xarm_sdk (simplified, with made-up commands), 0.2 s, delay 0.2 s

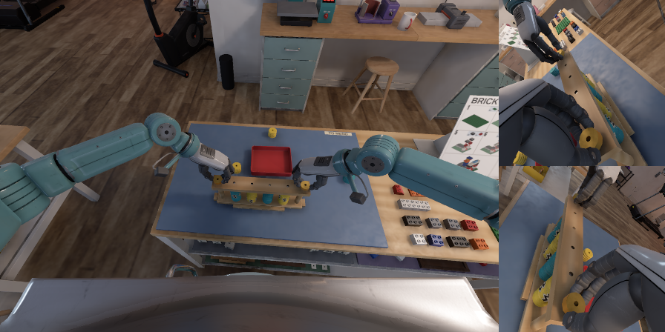R 394 -169 160, 1 0 -100, 48 88 0, 19, tips 15 30 124, 24 65 125, 6 62 124. L 415 95 161, 0 1 -100, -1 100 1, 19, tips 13 -28 124, 24 -64 125, 6 -61 123. Base. Head 0 56. Camera 100 0 693, 56 0 -83, 0 -100 0
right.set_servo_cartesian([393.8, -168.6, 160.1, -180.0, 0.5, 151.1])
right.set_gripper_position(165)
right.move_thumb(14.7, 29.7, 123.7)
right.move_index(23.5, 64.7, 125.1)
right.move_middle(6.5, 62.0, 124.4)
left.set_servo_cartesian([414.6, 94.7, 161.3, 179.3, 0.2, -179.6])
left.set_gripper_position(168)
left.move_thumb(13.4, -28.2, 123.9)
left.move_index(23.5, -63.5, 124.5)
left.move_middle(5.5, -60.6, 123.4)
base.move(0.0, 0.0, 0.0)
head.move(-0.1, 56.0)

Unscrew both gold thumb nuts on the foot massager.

right.set_servo_cartesian([393.9, -170.1, 160.3, -179.9, 0.0, 196.3])
right.set_gripper_position(31)
right.move_thumb(16.6, 46.3, 118.7)
right.move_index(22.1, 55.1, 122.2)
right.move_middle(5.4, 56.2, 122.0)
left.set_servo_cartesian([413.8, 93.0, 160.9, 179.6, 0.1, -134.1])
left.set_gripper_position(39)
left.move_thumb(18.3, -47.2, 118.9)
left.move_index(21.9, -54.2, 121.7)
left.move_middle(6.4, -55.7, 122.4)
base.move(-0.1, 0.0, 0.0)
